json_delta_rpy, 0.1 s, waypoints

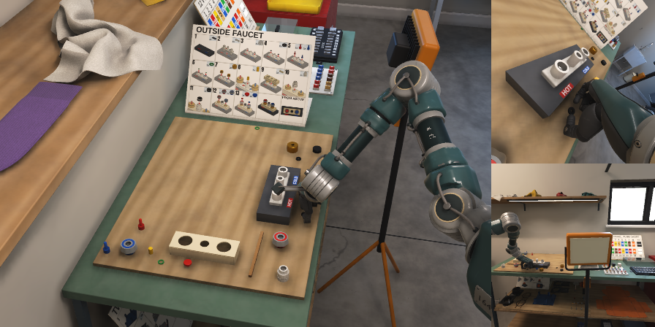R 155 -586 13, -1 0 -100, -42 -91 1, 14, tips 17 26 106, 18 67 108, 7 43 74, -10 41 66, -21 39 60. Base. Camera 895 458 1152, -37 -70 -60, -88 47 0

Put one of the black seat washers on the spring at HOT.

{"arm": {"position": {"x": 0.4, "y": -0.2, "z": -4.5}, "rotation": {"roll": 0.1, "pitch": -0.1, "yaw": 0.3}, "thumb": {"thumb_x": -0.1, "thumb_y": 0.0, "thumb_z": 0.0}, "index": {"index_x": 0.0, "index_y": 0.1, "index_z": 0.0}, "middle": {"middle_x": 0.0, "middle_y": 0.3, "middle_z": -0.6}, "little": {"little_x": -0.6, "little_y": 0.1, "little_z": -0.5}}, "base": {"forward": 0.5, "left": -0.1, "turn_left": 0.0}}
